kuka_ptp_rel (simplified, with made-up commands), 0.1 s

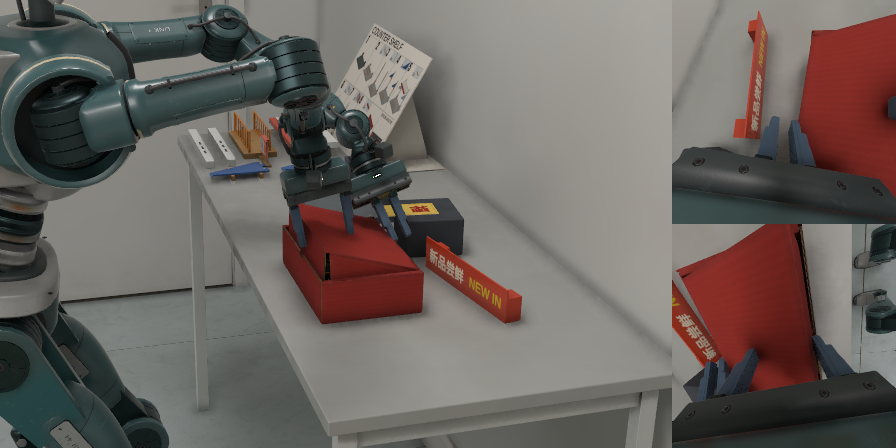R joints 104 9 -121 93 -88 59 -8, 470 -4 889, 18 0 -98, -98 -1 -18, 75. L joints 94 15 -131 63 -26 27 93, 616 30 862, 26 -57 -78, -95 -1 -31, 15. Torso joints 396. Base. Camera -7 -1733 1594, 26 90 -36, 96 -27 1

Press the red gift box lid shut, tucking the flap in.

R: PTP_REL {A1 0.07, A2 0.15, A3 0.10, A4 0.32, A5 0.09, A6 0.05, A7 0.13}
R: GRIP(74.7)
L: GRIP(15.7)
